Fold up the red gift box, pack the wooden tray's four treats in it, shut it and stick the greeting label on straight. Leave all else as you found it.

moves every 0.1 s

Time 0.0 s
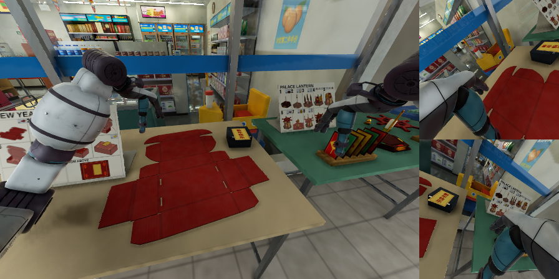C533 R599564347500600500522500598119t521486652i530630654m506630655e652564239 L435565387500600501478501403119t521513652i530370654m506370654e369588301 E513533

hold
R500497500 L500497500
R500491500e501488498 L500491500e500492500
R500483499e501478496 L500483499e501484499
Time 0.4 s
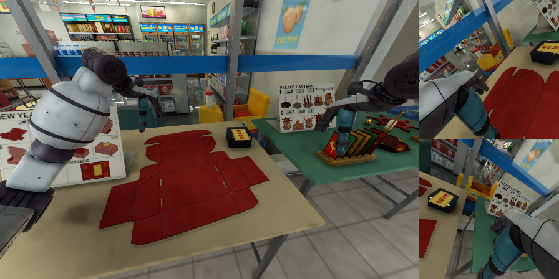C533 R599563347500600500522500598119t521486652i530630654m506630655e652564239 L435565387500600501478501403119t521513652i530370654m506370654e369588302 E513533

R500475499501500500500e501472496 L500475499501500500500e501478499
R500473499e500473498 L500473499e502477501
R500476500e499476499 L500477500e502479500
R500479501e499477498 L500479501e502479499
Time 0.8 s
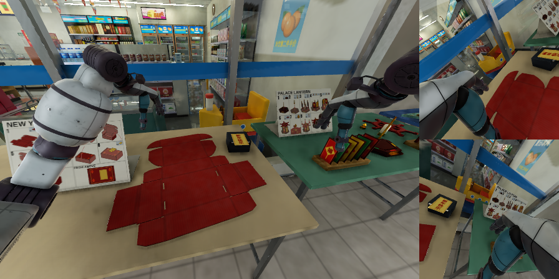C533 R600561349500600501522499598119t521486652i530630654m506630655e653562241 L435563389500600501478502403119t521513652i530370654m506370654e370588304 E513533

R500479501e499476498 L500479501e501478499
R500478500e500476498 L500478500e501478499
R500479499e500477498 L500480499e501480499
R500481500e499479498 L500481500e501481499
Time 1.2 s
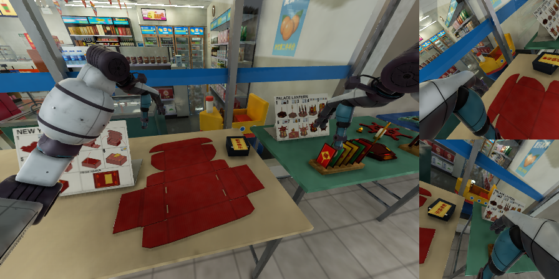C533 R600561351500600500522500598119t521486652i530630654m506630655e653561242 L436563392500600501478501403119t521513652i530370654m506370654e371588306 E513533

R500482500e499479498 L500482501e501481499
R500486501e500480497 L500486501e501483497
Re500485496 L500494500499500500500e500489496
R500500500499500500500 Le500496497
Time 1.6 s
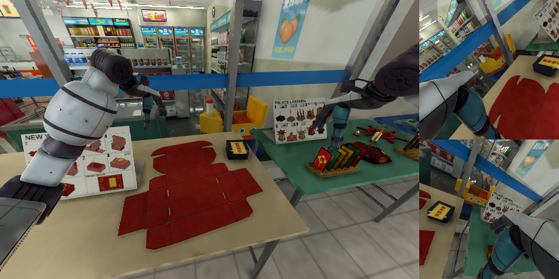C533 R601564353500600500522500598119t521486652i530630654m506630655e654560242 L436565393500600501478501403119t521513652i530370654m506370654e372588307 E513533

L500501500
hold
R500499500
hold
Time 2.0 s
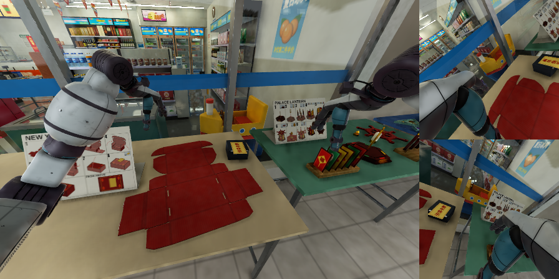C533 R601565353500600499522501598119t521486652i530630654m506630655e653560242 L436566393500600500478500403119t521513652i530370654m506370654e372588306 E513533

E492510
E474531
E455553
E449560
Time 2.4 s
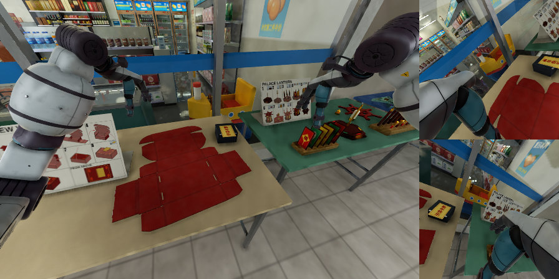C541 R585561365500600500510500599119t521486652i530630654m506630655e650557262 L417563387500600500489501401119t521513652i530370654m506370654e363585293 E506541

E461545
hold
hold
hold
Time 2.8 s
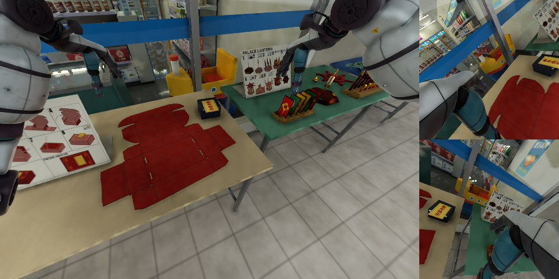C548 R570558375500600500500500600119t521486652i530630654m506630655e646554279 L401560379500600501499501400119t521513652i530370654m506370654e357582280 E500548

hold
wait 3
Le491491495
Le481479489
Le477474485
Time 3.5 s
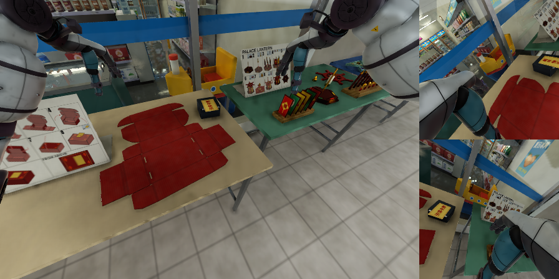C548 R570558375500600500500500600119t521486652i530630654m506630655e646554279 L401560379500600500500500400119t521513652i530370654m506370654e353578278 E500548

Le478472485
Le480473485
Le482473486
Le484473487
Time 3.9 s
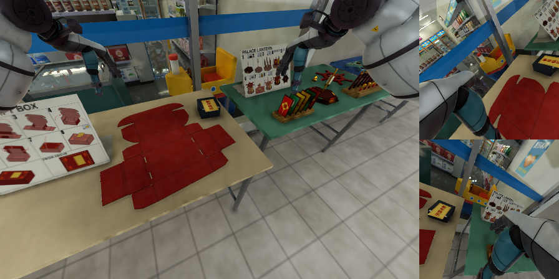C548 R570558375500600500500500600119t521486652i530630654m506630655e646554279 L401560379499600500499500400119t521514652i530370654m506370654e345566272 E500548

Le485472487
L499500500e487474488
Le489476489
Le490477489
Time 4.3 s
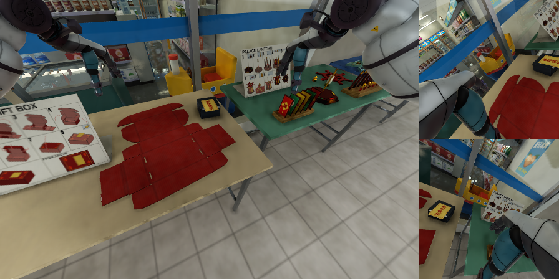C548 R570558375500600500500500600119t521486652i530630654m506630655e646554279 L401560379499600500499500400119t521514652i530370654m506370654e340555268 E500548

Le492477491
Le493477492
Le495481494
L499500500
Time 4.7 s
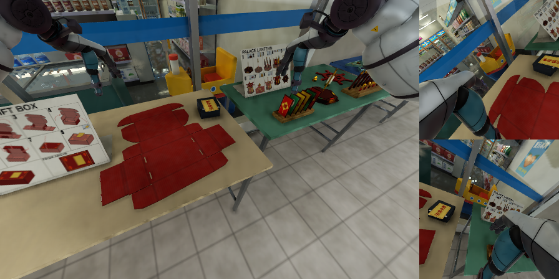C548 R570558375500600500500500600119t521486652i530630654m506630655e646554279 L401560379500600500499500400119t521514652i530370654m506370654e337545265 E500548

hold
hold
L500500500
hold
L502501498500502500500
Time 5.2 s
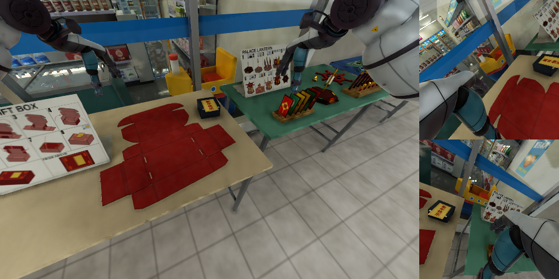C548 R570558375500600500500500600119t521486652i530630654m506630655e646554279 L401560379500600501499501400119t521514652i530370654m506370654e337545264 E500548

L512508488501511499500
L523515477501520499500
L527518471501525499500
L528518470501526498500
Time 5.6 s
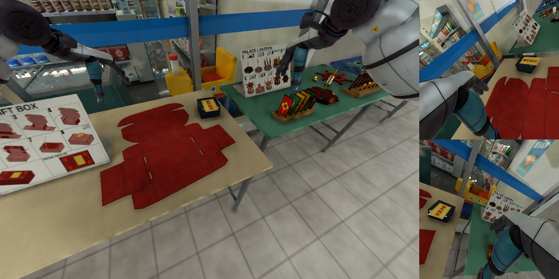C548 R570558375500600500500500600119t521486652i530630654m506630655e646554279 L407564372500600502479502402119t521514652i530370654m506370654e334547259 E500548

L528519470501526498500e493500482
L529519471500527498500
L529519471500527498500
L529519471500526498500
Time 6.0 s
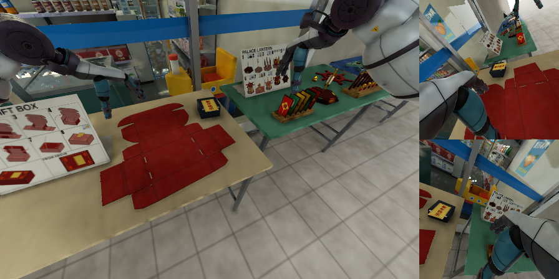C548 R570558375500600500500500600119t521486652i530630654m506630655e646554279 L419572360502600503443503418119t521514652i530370654m506370654e332548253 E500548

L528519471500526498500
L528518471500526497500
L528519471500526497500
L529519472500527498500
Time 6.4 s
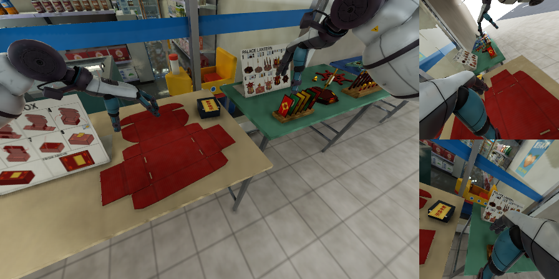C548 R570558375500600500500500600119t521486652i530630654m506630655e646554279 L433581346506600503414506449119t521514652i530370654m506370654e332551252 E500548

L529519472500527499500e505509511
L529519472500526498500
L529518471501526498500
L527518473500525499500
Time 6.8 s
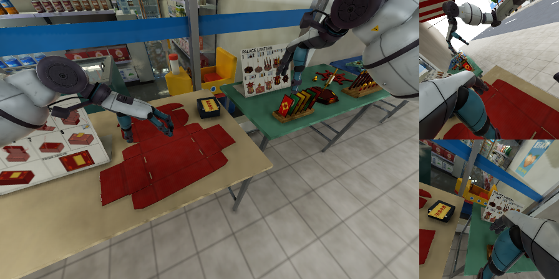C548 R570558375500600500500500600119t521486652i530630654m506630655e646554279 L445589333508600502401508486119t521514652i530370654m506370654e334556256 E500548

L517511483500516499500
hold
hold
L500500500499500500500
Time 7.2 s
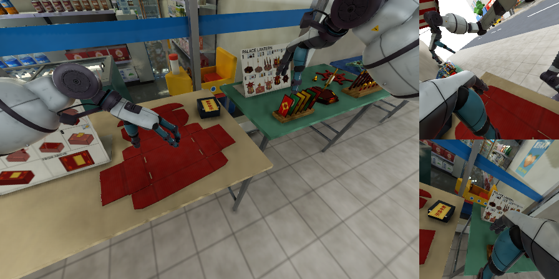C548 R570558375500600500500500600119t521486652i530630654m506630655e646554279 L450592329509600501400509500119t521514652i530370654m506370654e336559259 E500548

L500500500
B501497506
B503491517
B505484530
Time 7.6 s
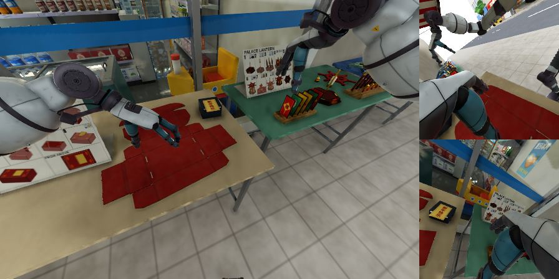C548 R570558375500600500500500600119t521486652i530630654m506630655e646554279 L450592329509600500400509500119t521514652i530370654m506370654e337559260 E500548

B507479540
B509474549
B511470557
B512467563
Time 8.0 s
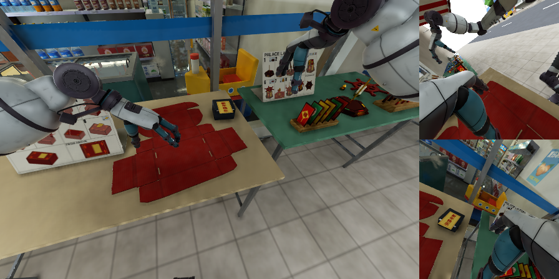C548 R570558375500600500500500600119t521486652i530630654m506630655e646554283 L450592329509600500400509500119t521514652i530370654m506370654e337559256 E500548

B512466566
B512466566
B512467564
B512469560
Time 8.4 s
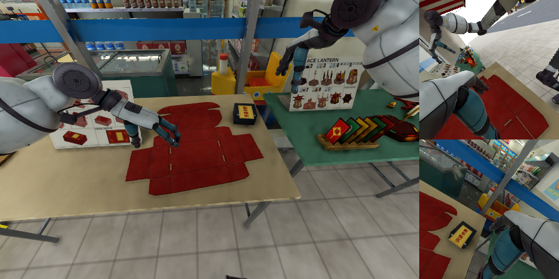C548 R570558375500600499500501600119t521486652i530630654m506630655e646554279 L450592329509600500400509500119t521514652i530370654m506370654e336559260 E500548

B511472554
B509476546
B506482536
B504488525
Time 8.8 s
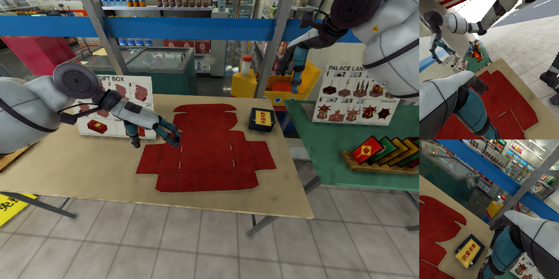C548 R570558375500600499500501600119t521486652i530630654m506630655e645554279 L450592329509600500400509500119t521514652i530370654m506370654e336559259 E500548

B502494513
hold
hold
hold
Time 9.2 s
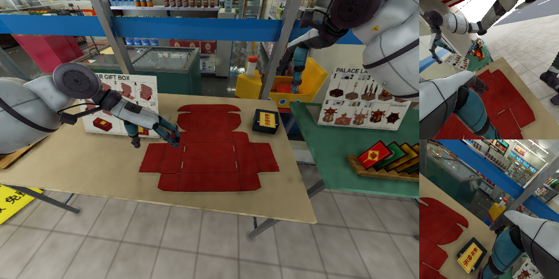C548 R570558375500600499500501600119t521486652i530630654m506630655e646554279 L450592329509600500400509500119t521514652i530370654m506370654e336559260 E500548

hold
hold
hold
Li498500500m500510500
Li496500500m500537493
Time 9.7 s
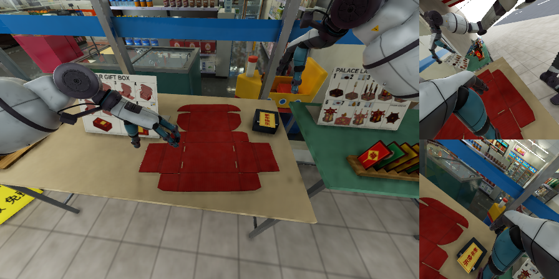C548 R570558375500600500500500600119t521486652i530630654m506630655e646554279 L450592329509600500400509500119t521514652i529370654m506372655e336559260 E500548

Li493500499m501564468
Li494500499m502559450
Lm503533450
Lm502511471
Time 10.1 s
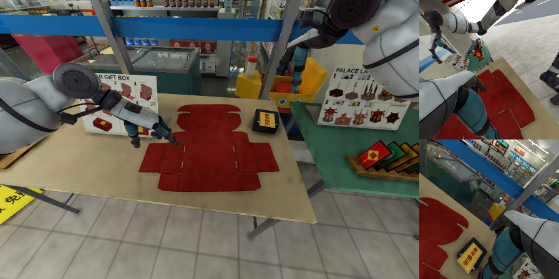C548 R570558375500600500500500600119t521486652i530630654m506630655e646554279 L450592329509600500400509500086t521514652i522371653m508443605e336559260 E500548

hold
Lm500501497
hold
Lm500500499
Ri498500500m500484500
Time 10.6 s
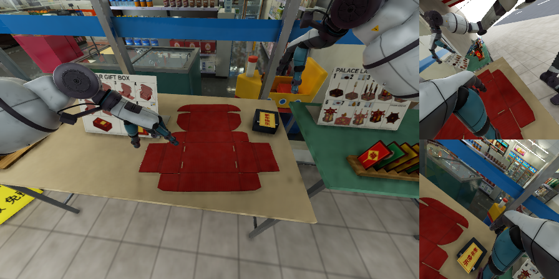C548 R570558375500600500500500600119t521486652i530630654m506630655e646554279 L450592329509600500400509500085t521514652i522371653m508446593e336559260 E500548

Ri495500500m500452488
Ri493500499m502432459
Ri494500499m503447443
Rm503476455
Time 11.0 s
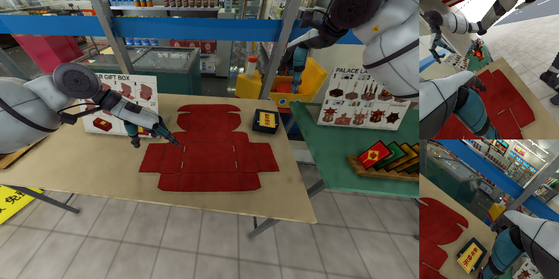C548 R570558375500600500500500600088t521486652i523629653m507560615e646554279 L450592329509600500400509500085t521514652i522371653m509446593e336559260 E500548

hold
Rm500499494
hold
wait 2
R499501500
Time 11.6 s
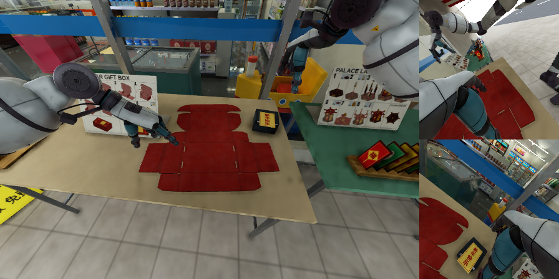C548 R570558375500600500500500600085t521486652i522629653m508555593e646554279 L450592329509600500400509500085t521514652i522371653m509446593e336559260 E500548

R497502499500499501500
R494503498499497503500
R491504498499497504500e502501497
R489505497499496505500e502499497
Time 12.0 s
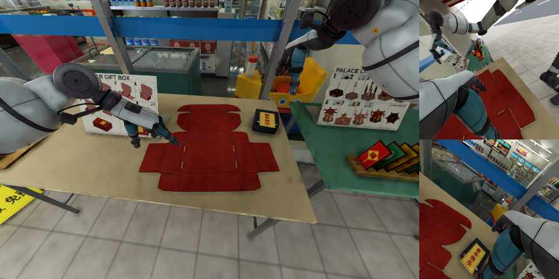C548 R567560375497600499497501600085t521486652i522629653m508555593e646555279 L450592329509600500400509500085t521514652i522371653m509446593e336559260 E500548

R486506496498495506500e503501496
R484507494498494508500e503500496
R482507494498494509500e504502494
R480506492497494511500e503502495
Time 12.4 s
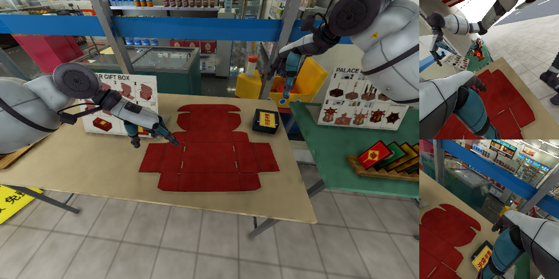C548 R560562372486599495488503599085t521486652i522629653m508555593e647555277 L450592329509600500400509500085t521514652i522371653m509446593e336559260 E500548

R477505491497493513500e504501494
R476506489496493514500e504503493
R475504488496493515500e504502493
R474502487496493517500e505503491
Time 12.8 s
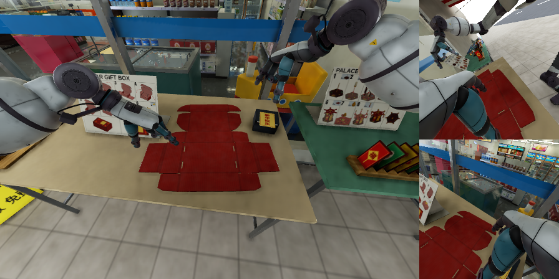C548 R550564368471595489479505598085t521486652i522629653m508555593e649555275 L450592329509600500400509500085t521514652i522371653m509446593e336559260 E500548

R473500486495494519500e506503490
R474496486495495521500e506502490
R474493486494496522500e506502490
R476489487494497523500e506503489
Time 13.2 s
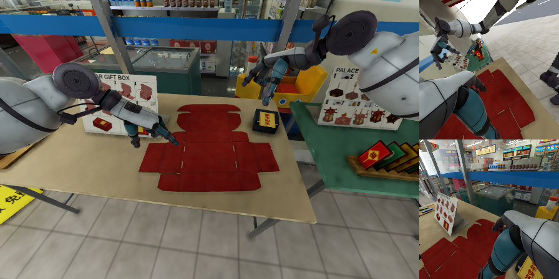C548 R536562361445580478468504595085t521486652i522629653m508555593e651556271 L450592329509600500400509500085t521514652i522371653m509446593e336559260 E500548

R478486489493499525500e506504488
R482484491492501526500e506504488
R486480494492502526500e507503487
R490478498491504527500e507502487
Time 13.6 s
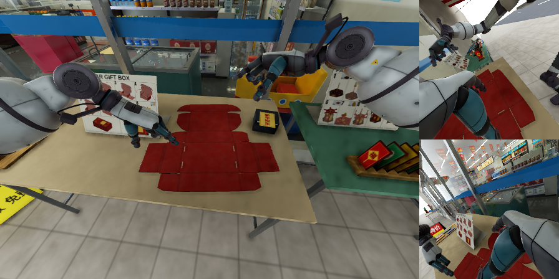C548 R527553357420553471467502594085t521486652i522629653m508555593e653557266 L450592329509600500400509500085t521514652i522371653m509446593e336559259 E500548

R495477503489507528500e506503487
R501477508488509528500e506503487
R507477513487511528500e506502487
R512478518484513528500e506503487
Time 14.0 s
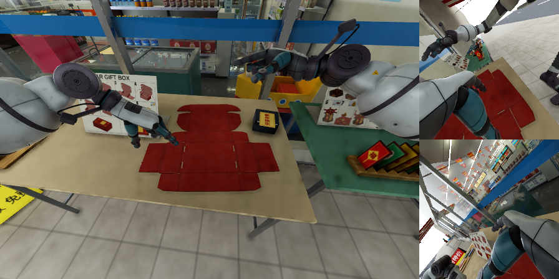C548 R526541360404513477477507597085t521486652i522629653m508555593e656558261 L450592329509600500400509500085t521514652i522371653m509446593e336559260 E500548

R517479521481514528500e505501489
R520482524479514528500e504501491
R523484526476514529500e503503492
R525488526473513530500e503501493
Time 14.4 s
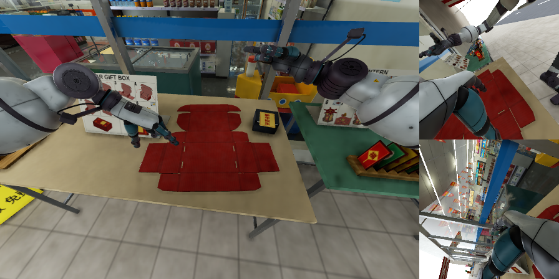C548 R534531371405469499490530595085t521486652i522629653m508555593e657558257 L450592329509600500400509500085t521514652i522371653m509446593e336559260 E500548

R526492526471512530500
R526496526470510531500
R525501524468509532500
R524508523467509532500
